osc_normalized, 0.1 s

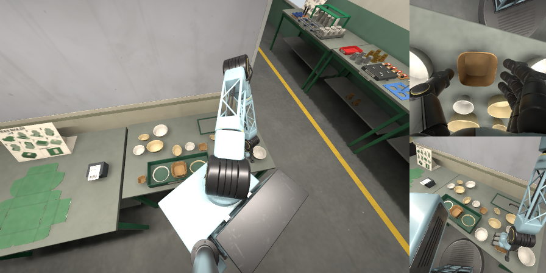R 164 -391 66, 1 2 -100, 34 94 2, 105, tips 0 -65 176, 30 63 178, 0 63 178, -30 62 178. Base. Camera -7 157 1184, 40 -35 -85, -66 -75 0

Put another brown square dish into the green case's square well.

[0.001, 0.003, -0.025, 0.000, 0.000, 0.000, -0.30, 0.000, 0.000, 0.000, 0.000, -0.011, 0.000, 0.000, -0.011, 0.000, 0.000, -0.014, 0.001, 0.000, 0.000, 0.000]
